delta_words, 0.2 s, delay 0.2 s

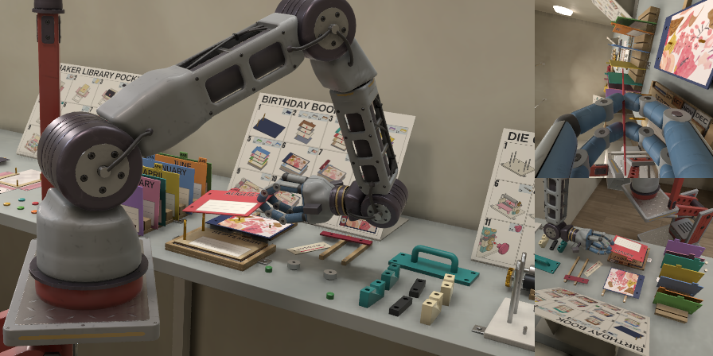R 29 442 1433, -87 16 46, 23 97 9, 0, tips 19 -6 146, 18 6 146, -18 6 146, -18 -6 146. Base. Camera 557, 2 27 96, 100 -6 0

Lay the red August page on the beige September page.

R left 5 down 18 near 26 tipnear 10 cw 1 tipleft 4t500529480i500458466m500459467r500539470 B500500500
